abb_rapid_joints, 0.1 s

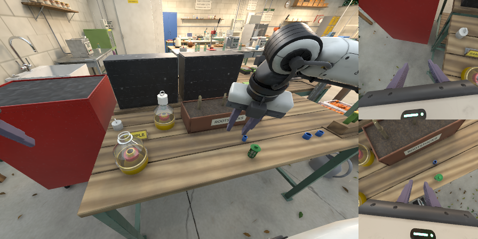R joints 122 68 -97 130 -84 100 98, 384 -306 162, 27 -15 -95, -62 -78 -5, 38. L joints 81 63 -55 108 -105 105 53, 503 363 170, 37 10 -92, 26 -97 0, 68. Torso joints 317. Camera 153 -26 439, 75 -24 -61, -30 -95 0
T_ROB_R: MoveAbsJ [121.9,68.5,-97.0,129.8,-84.2,99.8,98.4], vmax, fine, tool0;
T_ROB_R: g_MoveTo 37.9;
T_ROB_L: MoveAbsJ [81.1,63.2,-54.5,108.2,-105.2,104.6,52.6], vmax, fine, tool0;
T_ROB_L: g_MoveTo 67.8;
Set_torso [316.7];

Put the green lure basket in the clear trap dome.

T_ROB_R: MoveAbsJ [120.8,78.7,-97.1,132.6,-89.2,101.3,86.7], vmax, fine, tool0;
T_ROB_L: MoveAbsJ [81.2,63.2,-54.5,108.2,-105.2,104.6,52.6], vmax, fine, tool0;
